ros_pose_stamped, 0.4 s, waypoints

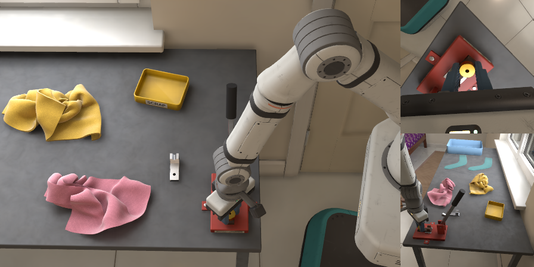R 456 161 40, 0 0 -100, 52 85 0, 26. Camera 325 853 1426, 15 -54 -83, -97 -24 -2
pose: {position: {x: 0.4560, y: 0.1605, z: 0.0403}, orientation: {x: 0.270, y: 0.963, z: 0.000, w: 0.001}}
gripper: {position: 0.0258}

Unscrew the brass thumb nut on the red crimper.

pose: {position: {x: 0.4568, y: 0.1601, z: 0.0405}, orientation: {x: -0.077, y: 0.997, z: -0.001, w: 0.000}}
gripper: {position: 0.0408}
